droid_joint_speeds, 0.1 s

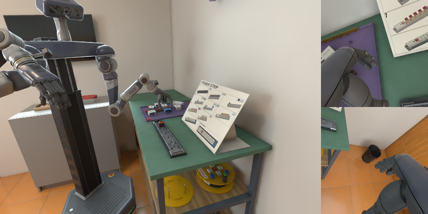R joints 85 81 -43 134 94 -100 35, 322 -261 313, 0 0 -100, 98 17 0, 96, tips 15 -12 123, 21 106 124, 4 106 125, -13 107 122, -28 104 102. L joints 28 6 -3 122 -11 -92 36, 401 370 99, 18 -13 -97, -50 -87 2, 70, tips 15 -5 124, 24 -89 125, 6 -92 125, -10 -40 66, -22 -39 60. Torso joints 560. Base. Camera 911 -516 454, -50 80 -33, 86 51 -6

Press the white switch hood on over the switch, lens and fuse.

[0.00, 0.00, 0.00, 0.00, 0.00, 0.00, 0.00, 0.00, 0.000, 0.000, 0.000, 0.000, 0.000, 0.000, 0.000, 0.000, 0.000, 0.000, 0.000, 0.000, 0.000, 0.000, 0.000, 0.28, 0.41, 0.24, -0.40, -0.17, -0.09, -0.35, 0.31, 0.000, -0.031, -0.002, 0.000, 0.000, 0.000, 0.000, 0.000, 0.000, 0.000, 0.000, 0.000, 0.000, 0.000, 0.000, 0.000, 0.000, 0.000, 0.00]
